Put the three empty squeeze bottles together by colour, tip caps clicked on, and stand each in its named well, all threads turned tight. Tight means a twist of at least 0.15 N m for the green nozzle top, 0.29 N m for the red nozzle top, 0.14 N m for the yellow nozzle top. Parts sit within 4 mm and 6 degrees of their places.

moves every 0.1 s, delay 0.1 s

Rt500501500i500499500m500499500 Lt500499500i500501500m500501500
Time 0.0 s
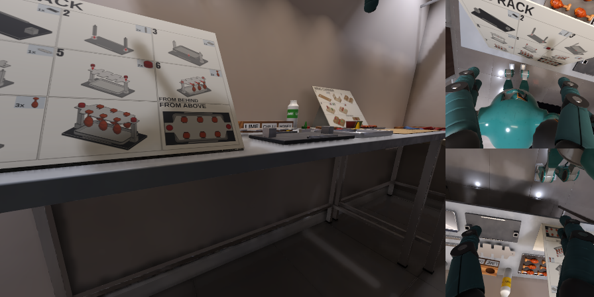C511 R550453314501600500420500441126t500425646i512574647m488574647e485422288 L451432301500600500580500560126t500575645i512426647m488426647e425409240 E463511

Rt500509500i500491500m500491500 Lt500491500i500509500m500509500
R500499500t500512500i500488500m500488500 L500499500t500488500i500512500m500512500
Rt500511500i500489500m500489500 Lt500489500i500511500m500511500
Rt500508499i500490499m500490499 Lt500492500i500511500m500511500
Rt500507500i500489500m500489500 Lt500493500i500511500m500511500
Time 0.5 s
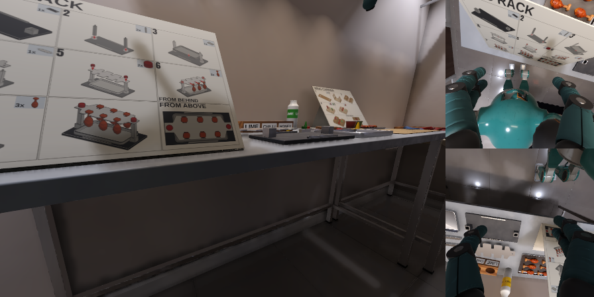C511 R550452314501600500420500441109t500436646i512562647m488562647e485422288 L451431301500600500580500561109t500564646i512437647m488437647e425409241 E463511

Rt500506500i500489500m500489500 Lt500494500i500511500m500511500
Rt500506500i500495500m500495500 Lt500494500i500504500m500504500
Rt500507500i500496500m500496500 Lt500494500i500504500m500504500
R500499500t500498500 L500498500t500501500i500501500m500501500
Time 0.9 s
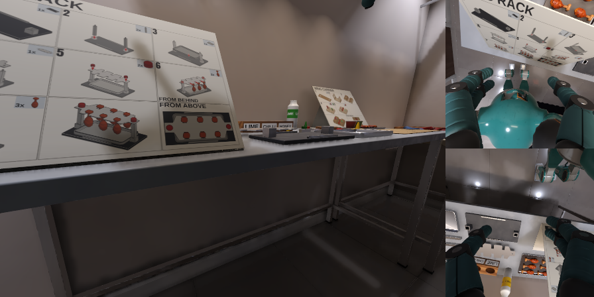C511 R550452314501600500420500441090t500444646i512551647m488551647e485422288 L451431301500600500580500560090t500556646i512449647m488449647e425409241 E463511

R500494500t500506501i500491500m500491500e500501510 L500493499t500495501i500509500m500509500e501494499
R501486499t500503500i500499500m500499500e501499517 L501485499t500497500i500501500m500501500e502485497
R501479499501500500500t500507500i500496500m500496500e502493518 L502478499501500500500i500501500m500501500e504478496
R501474499501500501500t500501499i500503500m500503500e505488514 L501474499t500498499i500497500m500497500e507476497
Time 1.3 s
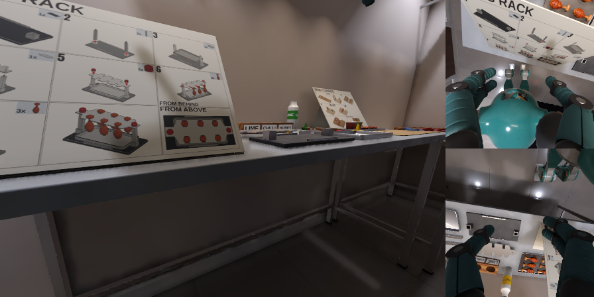C511 R551452313501600500420500441080t500449646i512546647m488546647e485425292 L451431300500600500580500561081t500552647i512454647m488454647e426408240 E463511

R501473499i500503500m500503500e506486511 L500472499500500501500e509476497
R501475500e505485508 L501474499e508476497
R500475500e504482503 L502474499e508475496
R500476499e503480498 L500476500501500500500e506476497
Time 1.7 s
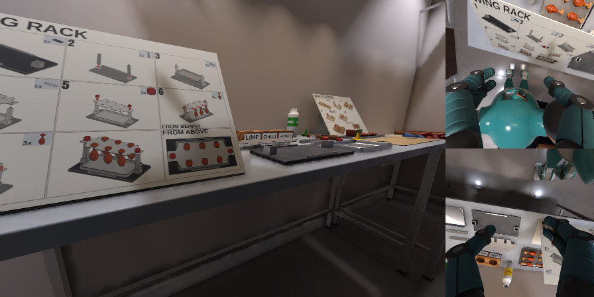C511 R552451312500600501419501441081t500450646i512548647m488548647e488429295 L453429298499600501580500561082t500550646i512451647m488451647e431408237 E463511

R500479499e502480494 L500479500e504479497
R500481500e502480492 L500482500500500500500e504481498
R499482501e502481491 L499483501e505481499
R499487502e500485491 L498488503499500499500e504483499
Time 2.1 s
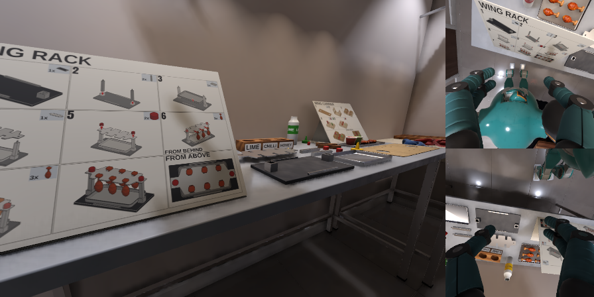C511 R553452310500600501419500441082t500450645i512549647m488549647e490431292 L454430297499600502580500561082t500550646i512451647m488451647e434409235 E463511

R498496502499500499500e499493493 L497497504e500491501
R498501502 L498503503499500499500e499498502
L498505502
hold
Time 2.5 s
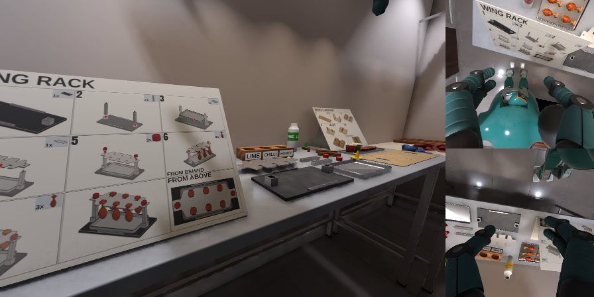C511 R553458311501600500420501441082t500450645i512549647m488549647e490436289 L453437297500600500580500561082t500550646i512451647m488451647e435413235 E463511

hold
L500498498
L495501499500497500500
L488505500500494500500
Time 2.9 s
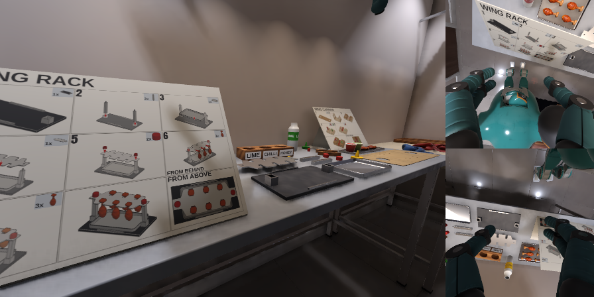C511 R553457311501600500420501441082t500450645i512549647m488549647e490436289 L453436297500600500580500561082t500550646i512451647m488451647e435413234 E463511

L479511500500486500500
L472514499500478501500
L468515499500471501500
L468516500501466500500
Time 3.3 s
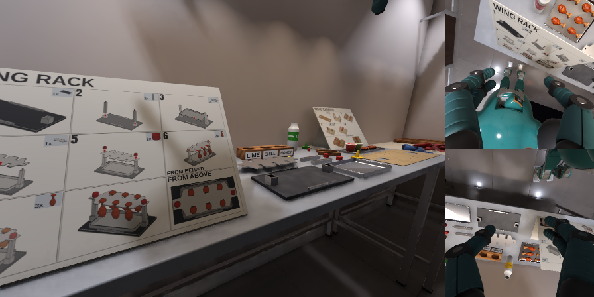C511 R553457311501600500420501441082t500450645i512549647m488549647e490436289 L445441297500600500566500575082t500550646i512451647m488451647e429414232 E463511

L470516500501464500500
L471515499500463500500
L470515499500463500500
L470515500500464500500e489502492
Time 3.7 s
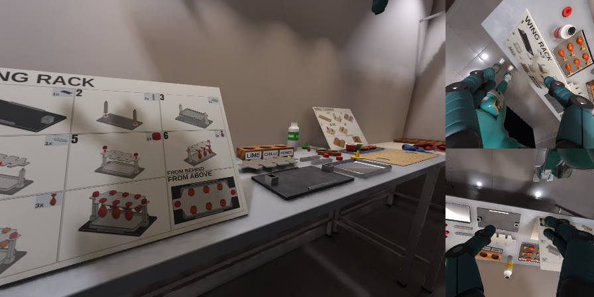C511 R553457311501600500420501441082t500450645i512549647m488549647e490436289 L432448297500600500519500598082t500550646i512451647m488451647e421417228 E463511

L471514500500468500500
L472513499501472501500
L476513500500479501500
L481510500500486500500
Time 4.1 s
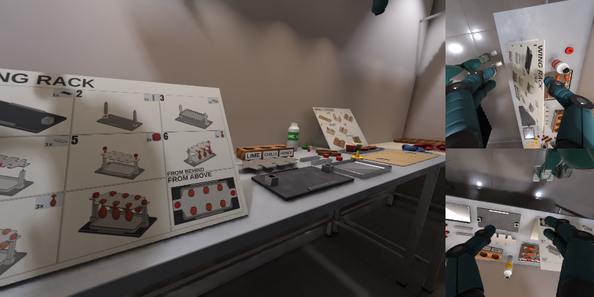C511 R553457311501600500420501441082t500450645i512549647m488549647e490436289 L419455297500600500471500596082t500550646i512451647m488451647e416418225 E463511

L487507500500492500500
L491504500500495500500
L495502500
L497501500
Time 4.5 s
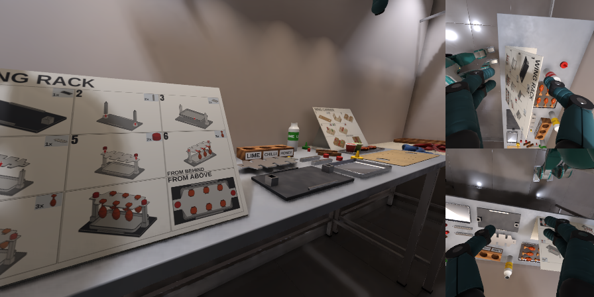C511 R553457310501600500420501441082t500450645i512549647m488549647e490436289 L413458296500600500457500590082t500550646i512451647m488451647e414420225 E463511

hold
hold
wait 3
B504499496
B515496483
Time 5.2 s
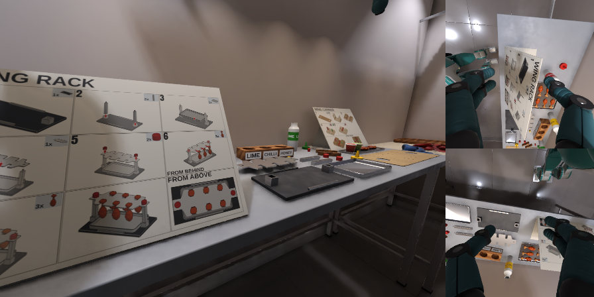C511 R553457310501600500420501441082t500450645i512549647m488549647e490436289 L412458296500600500456500590082t500550646i512451647m488451647e413420225 E463511

B531492465
R499502506499500500500 B544489451
B551487443
B551486443
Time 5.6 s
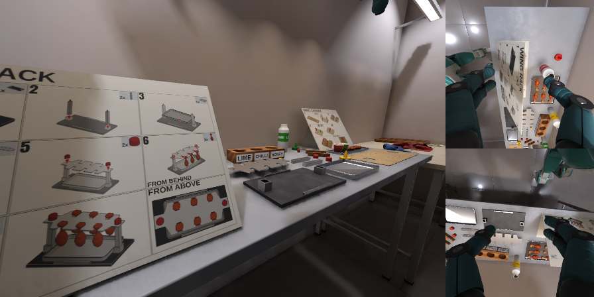C511 R553457310500600500420501441082t500450645i512549647m488549647e490436289 L412458296500600500456499590082t500550646i512451647m488451647e413420225 E463511

L502498498 B545488449
R502499498 B533491462
B517495480
hold
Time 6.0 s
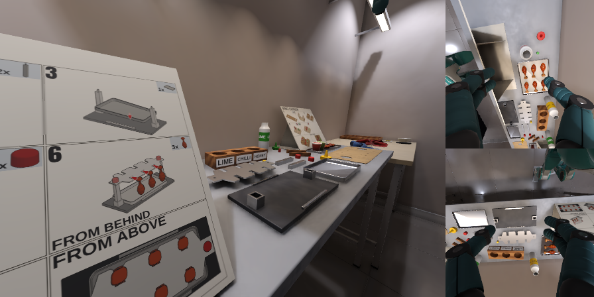C512 R553457311500600499420500441082t500450645i512549647m488549647e491435288 L412459296500600499456500590082t500550646i512451647m488451647e414420224 E463511

hold
hold
hold
hold
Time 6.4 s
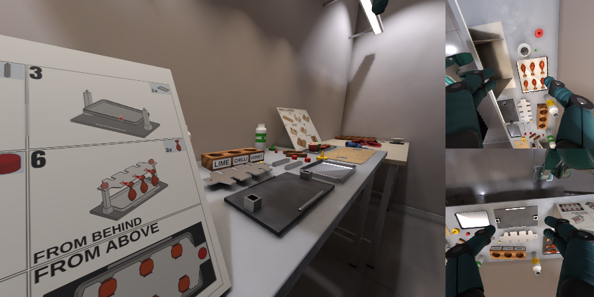C511 R553457310500600500420500441082t500450645i512549647m488549647e490436289 L412458296500600500456500590082t500550646i512451647m488451647e413420225 E463511

hold
hold
hold
hold
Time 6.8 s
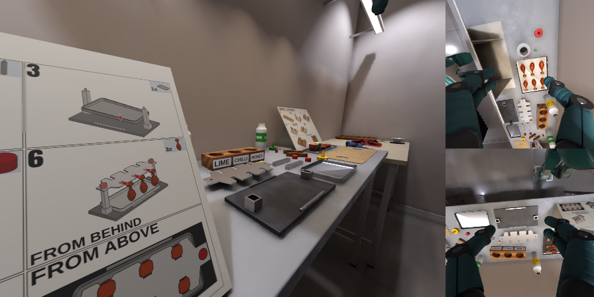C511 R553457311501600500420500441082t500450645i512549647m488549647e491436289 L412458296500600500456500590082t500550646i512451647m488451647e413420225 E463511

hold
E508500
E529500
E560500
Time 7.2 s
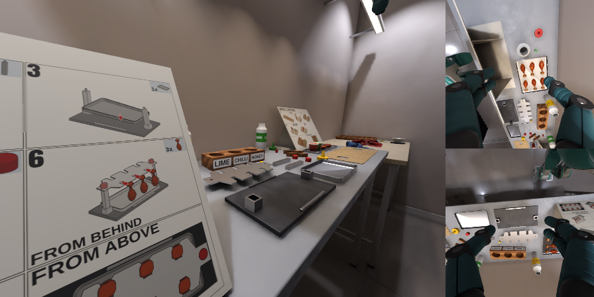C511 R553457310500600500419500441082t500450645i512549647m488549647e491436289 L412458297500600500457500590082t500550646i512451647m488451647e413420225 E464511

E593500
E622500
E642500
E652500
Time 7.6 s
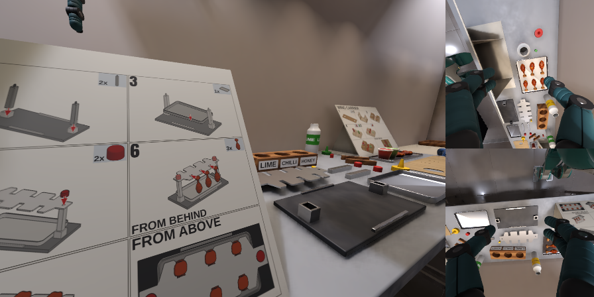C511 R577457289500600500404500471082t500450645i512549647m488549647e512436289 L440458322500600500489500599082t500550646i512451647m488451647e417420254 E483511

E650500
E638500
E616500
E585500
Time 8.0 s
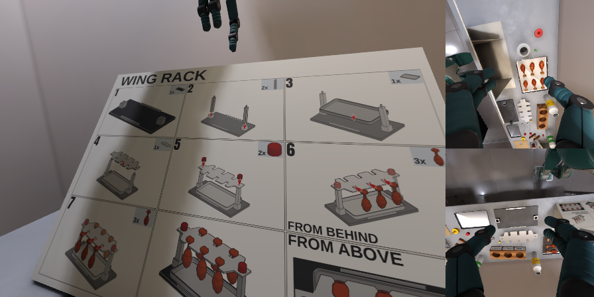C511 R599457231500600499406500534082t500450645i512549647m488549647e546436270 L509458340500600500550500586082t500550646i512451647m488451647e450420299 E520511

E549500
hold
hold
hold
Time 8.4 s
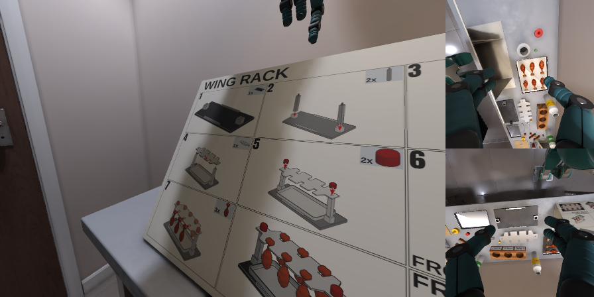C511 R596457203500600499420500559082t500450645i512549647m488549647e556436256 L541458333500600500573500568082t500550646i512451647m488451647e473420311 E536511

hold
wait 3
R499498497499502500500
R498494490497507500500
R495489482495513500500
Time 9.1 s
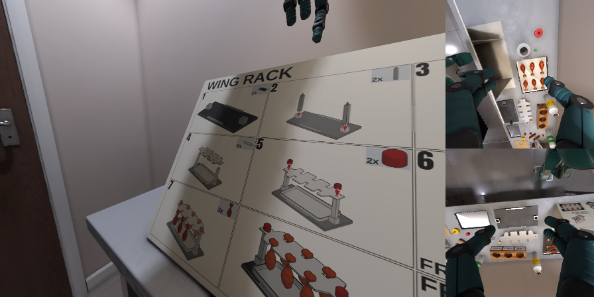C511 R595457201500600499421501561082t500450645i512549647m488549647e557436255 L541458333500600500574500568082t500550646i512451647m488451647e473420311 E537511

R491484474493520499500
R486479467490527499500e523498492
R479474462488533499500e529499490
R471470462486538499500e531498487
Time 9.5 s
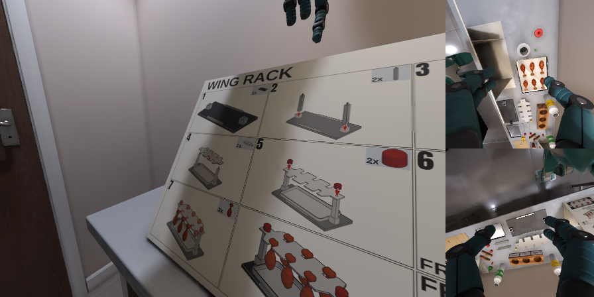C511 R591450191499599489441509580082t500450645i512549647m488549647e563434253 L541458333500600500574500568082t500550646i512451647m488451647e473420311 E537511

R463468464484542500500e531498485
R455466471483546500500e532498483
R449465481482548500500e533500481
R445466492482550500500e533502480
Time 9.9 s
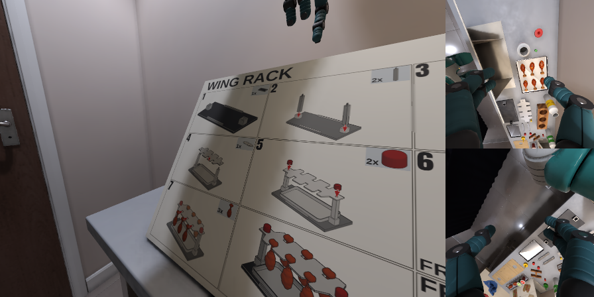C511 R575436175488595471498529596082t500450645i512549647m488549647e576433246 L541458333500600500574500568082t500550646i512451647m488451647e473420311 E537511

R445468504482550500500e531502479
R449472515482548500500e528503479
R456476524483544500500e526506481
R464481529485539501500e522505482
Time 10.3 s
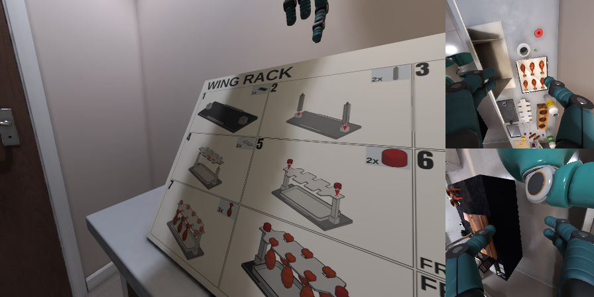C511 R552422176464586464559551562082t500450645i512549647m488549647e589434238 L541458333500600500574500568082t500550646i512451647m488451647e473420311 E537511

R472486531488534501500e519504483
R480490528490528500500
R487494521493520501500
R493497513496512501500
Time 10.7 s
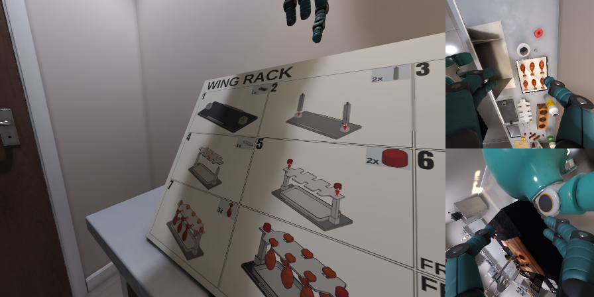C511 R539416189447579470580559515082t500450645i512549647m488549647e597435231 L541458333500600500574500568082t500550646i512451647m488451647e473420311 E537511

R498498505
R500499501500501500500
R500500500
hold
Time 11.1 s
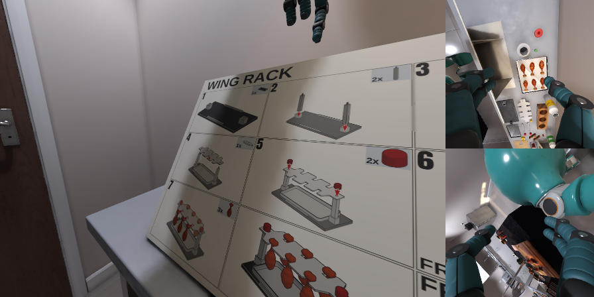C511 R537415193444578473580559504082t500450645i512549647m488549647e598435229 L541458333500600500574500568082t500550646i512451647m488451647e473420311 E537511

hold
R499500502499502500500
R496498509497507500500
R493496519494515500500
R491496530491523500500
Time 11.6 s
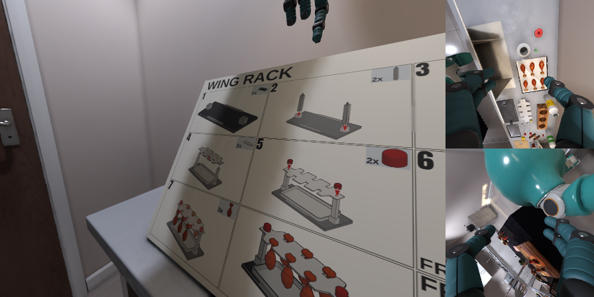C511 R536414195442578474580560500082t500450645i512549647m488549647e599435229 L541458333500600500574500568082t500550646i512451647m488451647e473420311 E537511

R492497543489531500500
R496498555486538501500
R505502566483544501500e519506474
R516508575481549501500e519506471
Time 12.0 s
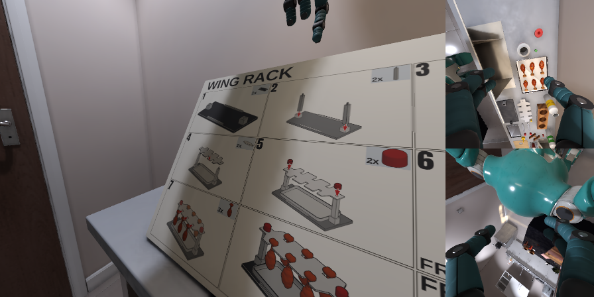C511 R533413213434574489570556456082t500450645i512549647m488549647e604437223 L541458333500600500574500568082t500550646i512451647m488451647e473420311 E537511

R531516580480553501500e519507468
R547523579480555500500e517507467
R563531573480556500500e516508466
R574538563481556500500e514508466
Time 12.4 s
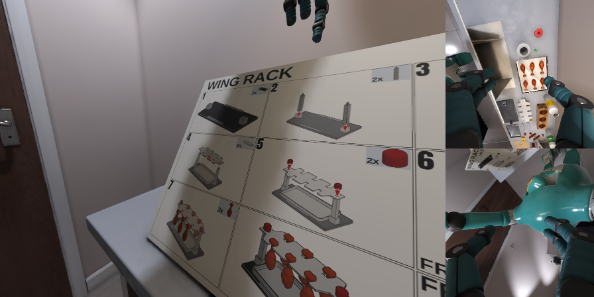C511 R546419247435574517515535407082t500450645i512549647m488549647e611440211 L541458333500600500574500568082t500550646i512451647m488451647e473420311 E537511

R582544549482553500500e513509468
R583543533484548499500e510507469
R579542519486543498500e507506472
R570537508488536498500e506505475
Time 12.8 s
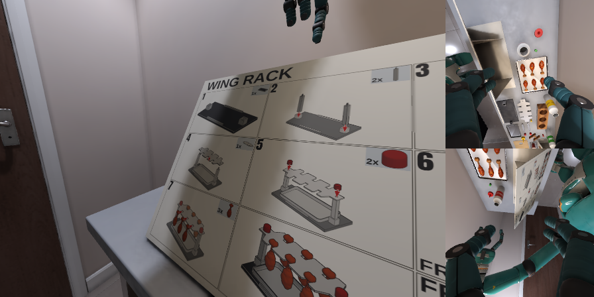C511 R580437269457582538444509418082t500450645i512549647m488549647e616444197 L541459333500600500574500568082t500550646i512451647m488451647e473420311 E537511

R557531501490529498500e503504481
R540522498493520498500e502503487
R521512498497511499500e501502492
R508505499e500501497
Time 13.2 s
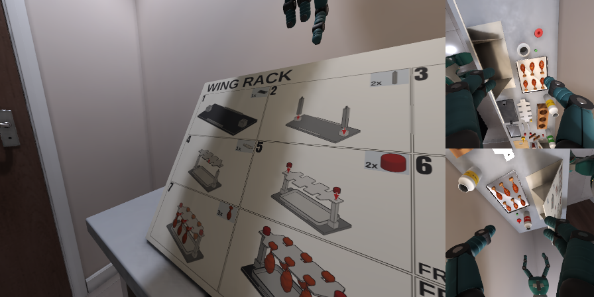C511 R605451270476589540415500448082t500450645i512549647m488549647e618446189 L541459333500600500574500568082t500550646i512451647m488451647e473421311 E537511

Re499498498
hold
hold
R500507500 L501507501t500495500i500504500m500504500
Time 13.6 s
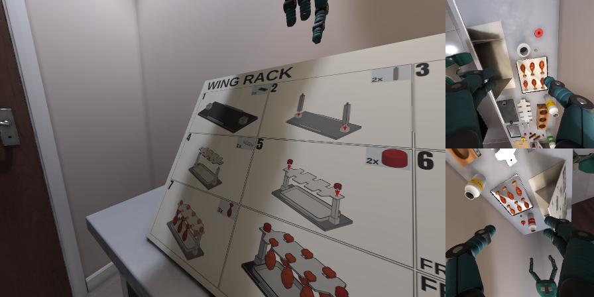C511 R607452270478589540413500451082t500450645i512549647m488549647e618445188 L541459333500600500574500568082t500550646i512451647m488451647e473420311 E537511

R500518500 L502520502500499500500t500488500i500511500m500511500
R500533500 L504537504500496500500i500511500m500511500
R500545500 L505550505500494500500t500500499i500501500m500501500
R500551500 L505557505500492500500t500490499i500509499m500509499
